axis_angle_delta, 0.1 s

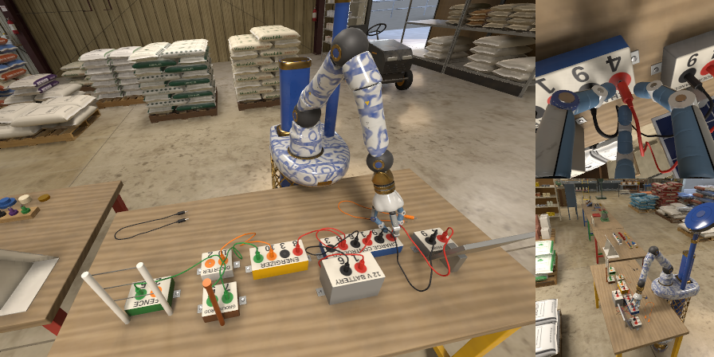R 480 186 77, 30 23 -93, 61 70 37, 26, tips 0 -21 147, 18 10 147, -18 11 147. Base. Camera 963 -264 714, -80 8 -60, 14 99 -6

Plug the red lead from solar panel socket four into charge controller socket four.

position: 0.3 0.0 0.8; rotation: -0.59 0.80 -0.09 11.7; thumb: 0.0 0.0 0.0; index: -0.1 0.1 0.0; middle: 0.0 0.0 0.0
base: 0.0 0.0 0.0
